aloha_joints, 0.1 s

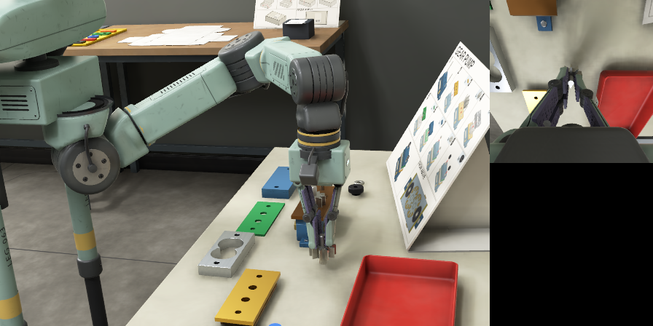R joints -42 112 81 101 67 93 29, 695 -101 925, 0 0 -100, 100 0 0, 9. Torso joints 575. Base. Camera 920 -1076 1406, -31 89 -34, 95 31 -7
[-0.742, 1.956, 1.418, 1.767, 1.163, 1.632, 0.498, 0.08, 0.575, 0.000, 0.000, 0.000]

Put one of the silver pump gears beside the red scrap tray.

[-0.745, 1.941, 1.433, 1.782, 1.180, 1.615, 0.494, 0.00, 0.575, 0.000, 0.000, 0.000]
